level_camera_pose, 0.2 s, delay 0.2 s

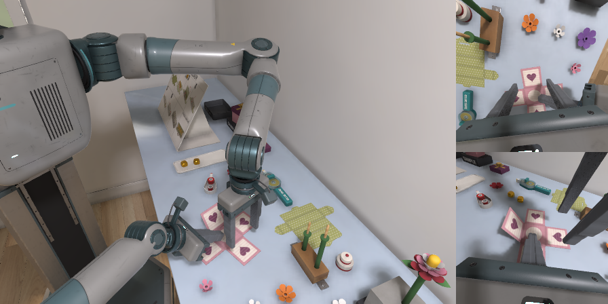R -37 670 531, 56 64 52, 69 0 -73, 0. L 32 616 498, 0 100 0, -73 0 -69, 78. Base. Camera 688, -1 58 82, 100 1 0
R491668383556564552569500427000 L508654375500600500427500431078 B500500500

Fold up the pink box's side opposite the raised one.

R491669383555565553569500427000 L514661368500600499427500431078
